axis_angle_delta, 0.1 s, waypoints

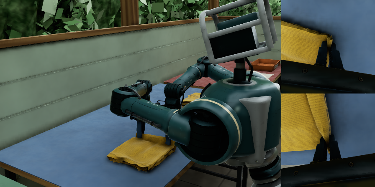R 317 -75 818, 0 16 -99, 0 -99 -16, 8. L 459 -76 816, 0 15 -99, 1 -99 -15, 7. Base. Camera -241 963 1354, 53 -80 -27, -83 -55 -2

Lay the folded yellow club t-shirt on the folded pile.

right position: -0.1 0.2 0.7; rotation: 0.98 0.19 0.07 1.3; gripper: 0.7
left position: 0.0 0.1 0.7; rotation: 0.97 0.23 -0.06 1.2; gripper: 0.4
base: 0.0 0.1 0.0
